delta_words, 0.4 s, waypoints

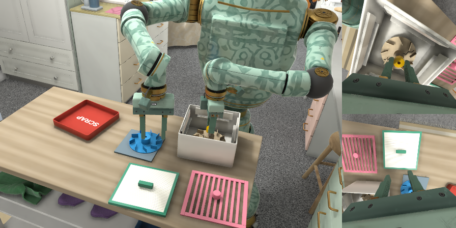R -33 535 692, 0 99 -14, -100 0 -1, 47. L 158 608 836, 0 100 -1, 0 -1 -100, 29. Base. Camera 693, 2 56 83, 100 -3 0

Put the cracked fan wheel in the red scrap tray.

R right 12 down 2 away 10 tipaway 0 L right 30 up 40 near 20 tipaway 0 close 5 B500500500
